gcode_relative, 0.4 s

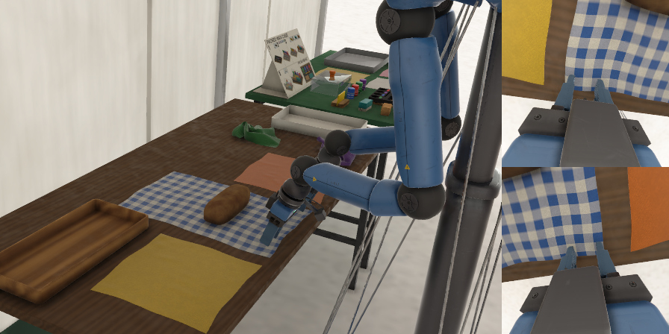R 322 -107 840, 34 -2 -94, -7 -100 0, 40. L 342 129 840, 34 -2 -94, -6 -100 0, 40. Base. Camera -81 1452 1632, 32 -86 -40, -92 -38 7

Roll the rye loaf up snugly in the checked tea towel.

T1 G91 G1 X-0.7 Y0.9 Z-5.4
T2 G91 G1 X-0.9 Y0.3 Z-6.2
